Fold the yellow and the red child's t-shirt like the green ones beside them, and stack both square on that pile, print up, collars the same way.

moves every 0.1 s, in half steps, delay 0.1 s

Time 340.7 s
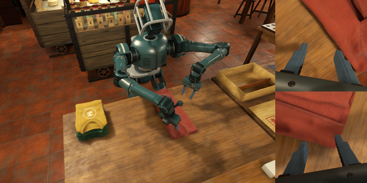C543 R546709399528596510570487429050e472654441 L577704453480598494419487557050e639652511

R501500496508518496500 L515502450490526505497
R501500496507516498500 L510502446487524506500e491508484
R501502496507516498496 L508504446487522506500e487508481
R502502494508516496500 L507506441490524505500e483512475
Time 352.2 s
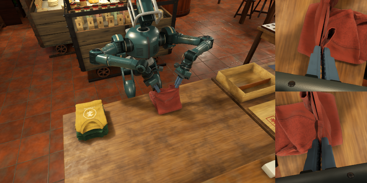C543 R529691456548588496531479407005e433643484 L557691466464588468469521593005e621653542

hold
hold
hold
hold
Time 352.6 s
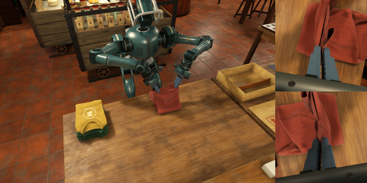C543 R530691455548588496531479407005e433643484 L557692465464588469469520593005e621653542

hold
R499500502 L499500502
R497504509496500499500 L497504509496500499500
R492510516492500497500 L494510517492500497500
R489518526491500497500 L491516527491500497500
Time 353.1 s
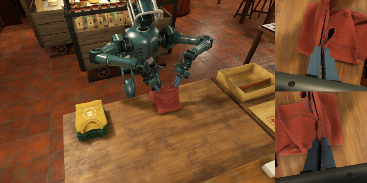C543 R529692457548587495531477408005e431643485 L557692466465587467469522592005e623653544

R487522533489500496500 L487520533489500496500
R485524537484500497500 L485524537485500495500
R486526535484500497500 L485526537485500493500
R487528533485500495500 L488528536485500493500
